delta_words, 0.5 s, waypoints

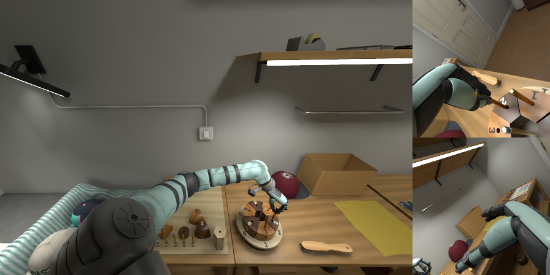R 420 464 -69, -25 2 97, 97 -6 25, 81, tips 13 -10 103, 18 89 104, 3 90 105. L 285 553 361, 5 100 -1, -87 5 49, 0, tips 13 -33 104, 18 -44 106, 3 -46 105. Base. Head 46 28. Camera 1539, -1 48 88, 100 1 0

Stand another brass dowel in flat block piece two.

R right 0i500500500 L down 17 near 3 tipleft 1t498497498i500502499m501502500 B500500500 E500500
